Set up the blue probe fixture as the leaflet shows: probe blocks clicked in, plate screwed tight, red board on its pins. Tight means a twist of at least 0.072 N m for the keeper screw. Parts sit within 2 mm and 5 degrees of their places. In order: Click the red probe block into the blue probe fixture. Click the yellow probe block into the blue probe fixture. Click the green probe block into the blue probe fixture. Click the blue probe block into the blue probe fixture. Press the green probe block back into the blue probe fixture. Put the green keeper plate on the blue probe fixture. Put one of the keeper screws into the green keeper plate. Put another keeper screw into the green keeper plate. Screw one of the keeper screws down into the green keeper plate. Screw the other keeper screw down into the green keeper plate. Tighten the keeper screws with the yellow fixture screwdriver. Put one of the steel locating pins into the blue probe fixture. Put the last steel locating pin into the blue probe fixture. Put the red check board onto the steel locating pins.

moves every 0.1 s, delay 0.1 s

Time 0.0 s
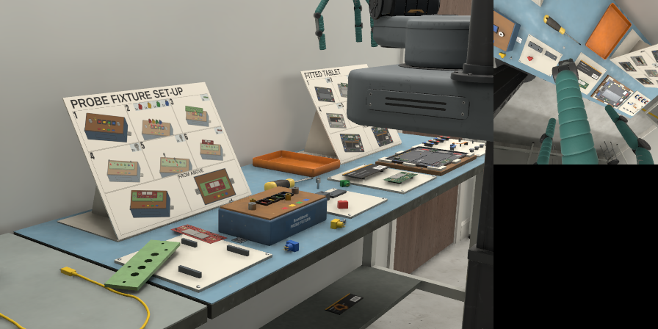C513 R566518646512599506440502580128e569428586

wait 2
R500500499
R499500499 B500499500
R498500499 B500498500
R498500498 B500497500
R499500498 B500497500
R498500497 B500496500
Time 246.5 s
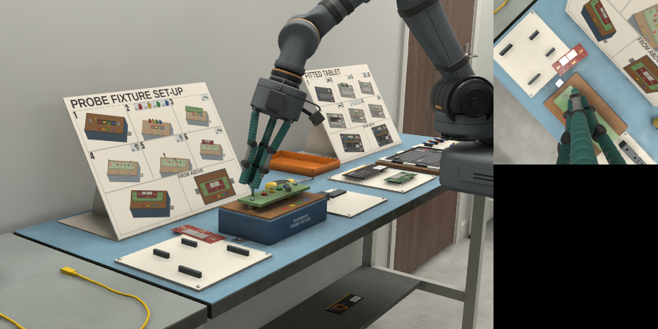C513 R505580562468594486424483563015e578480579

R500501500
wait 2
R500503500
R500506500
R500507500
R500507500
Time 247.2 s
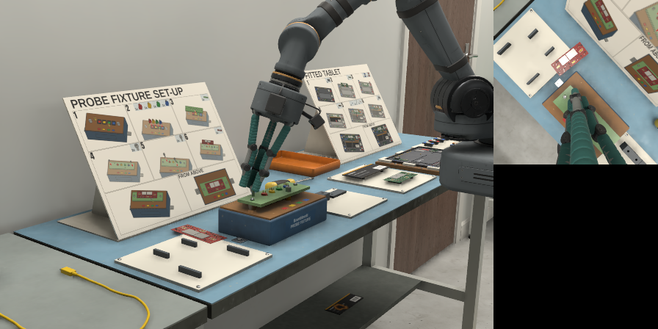C513 R505582562468594486424483563015e577480578

R500505500e499502496
R500504500
hold
hold
hold
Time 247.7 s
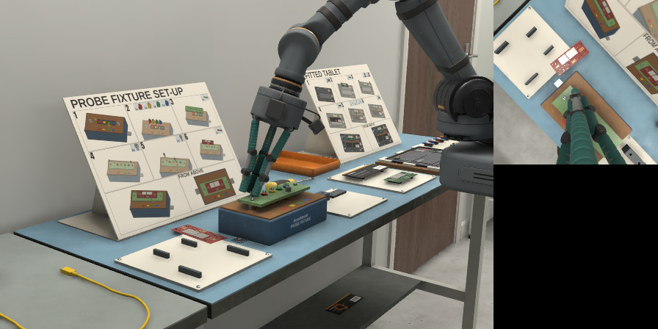C513 R505584562468594486424483563015e576481577

hold
R500500500500500500507
hold
hold
hold
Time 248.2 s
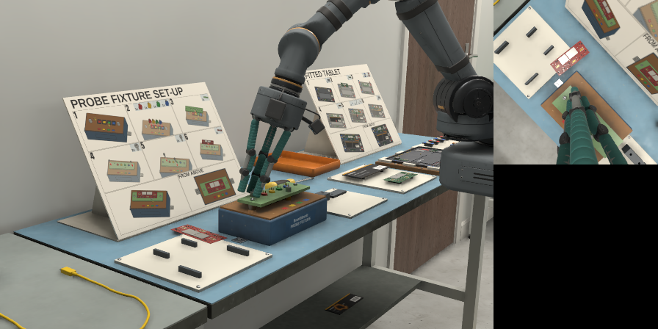C513 R505584561468594486424483563022e577481577

R500495501
R500485501
R500482500
R500490499
R500498499
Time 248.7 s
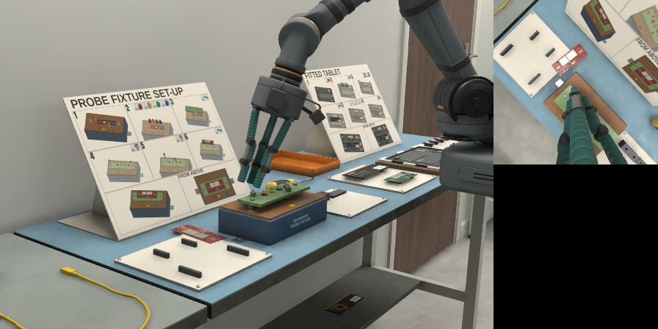C513 R505579562468594486424483563022e579479578

hold
hold
R500494500500500500523
R500489500
R500491500
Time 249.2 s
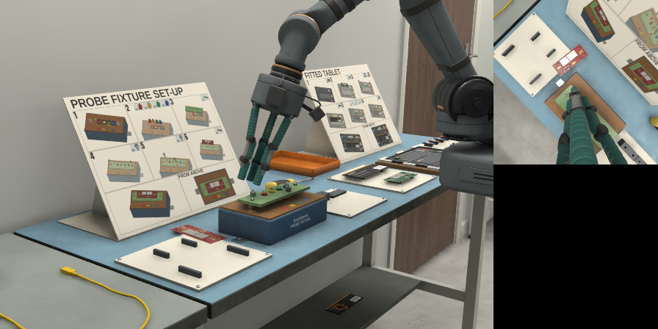C513 R505577562468594486424483563023e579479578

hold
hold
hold
hold
hold
B500505500
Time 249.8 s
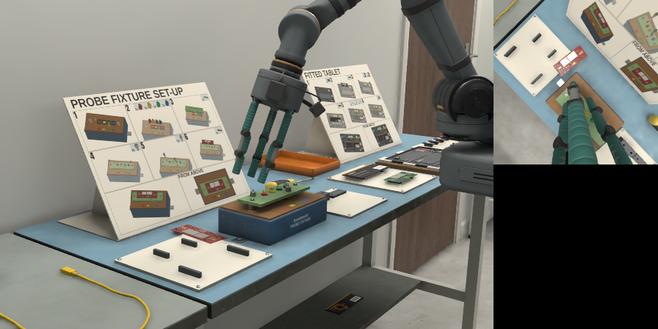C513 R505575562468594486424483563045e580478578

B500517500
B500532500
B500545500
B500551500
B501550500
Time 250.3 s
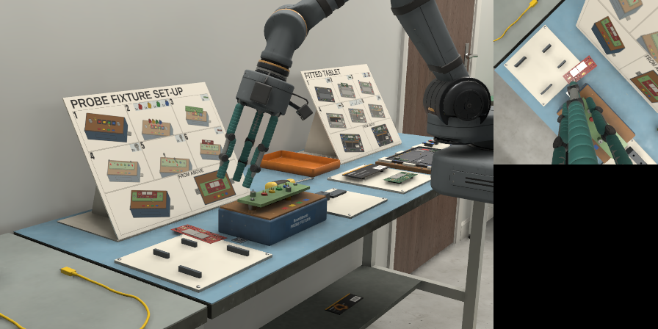C513 R496575550468594486424483563045e573478569

B501541500
B499527500
hold
hold
hold
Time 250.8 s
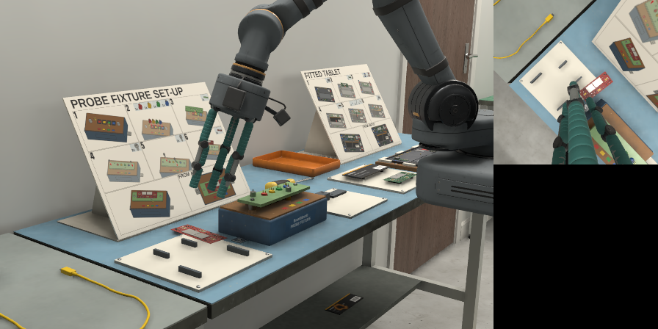C513 R487576537468594487424483563045e562479554

hold
hold
hold
hold
R497503508504494496532
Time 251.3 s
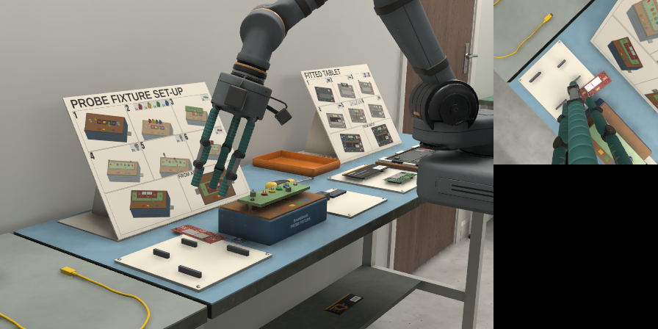C513 R487576538468594486424483563045e562478554

R494509516508487491500
R490522524510482486500
R489534528511479484500
R491539526509479485500
R493535521507483487500
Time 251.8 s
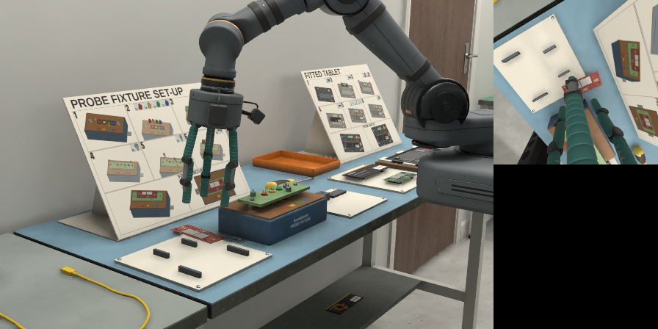C513 R483586548492600496407494536072e546488557

R496521512504490493500
hold
hold
hold
R499511502499500501497
